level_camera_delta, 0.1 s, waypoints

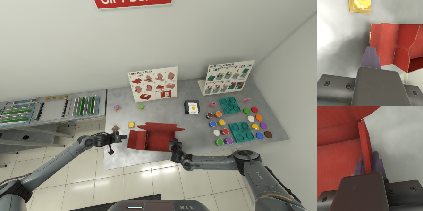R 127 916 99, 4 83 56, 100 0 -6, 13. L -261 861 115, 47 86 22, 88 -44 -17, 0. Base. Head 0 66. Camera 1807, 0 91 41, 100 0 0

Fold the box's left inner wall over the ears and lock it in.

R501503500502500500491 L487511510496489506501 B500500500 E497500
